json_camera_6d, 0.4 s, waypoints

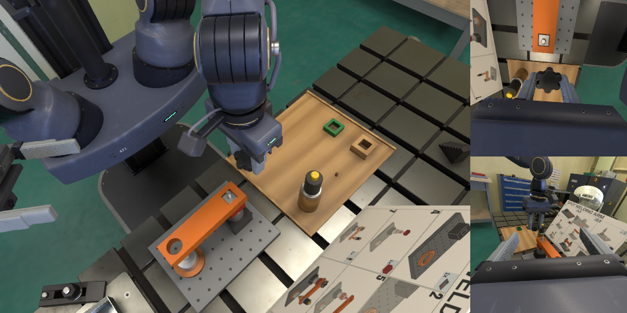R -229 26 410, 99 -14 5, 13 67 -73, 110. L 20 2 530, 10 51 85, -67 -60 44, 41. Camera 625, -10 -52 -85
{"right": {"position": [-0.229, 0.026, 0.410], "rotation": [-0.065, -0.732, -0.678, 0.132, 0.667, -0.733], "gripper": 0.110}, "left": {"position": [0.020, 0.002, 0.530], "rotation": [-0.733, 0.618, -0.286, -0.673, -0.595, 0.439], "gripper": 0.041}}

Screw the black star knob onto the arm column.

{"right": {"position": [-0.229, 0.026, 0.410], "rotation": [-0.065, -0.733, -0.677, 0.132, 0.666, -0.734], "gripper": 0.110}, "left": {"position": [-0.014, 0.039, 0.501], "rotation": [-0.733, 0.617, -0.288, -0.673, -0.595, 0.439], "gripper": 0.031}}
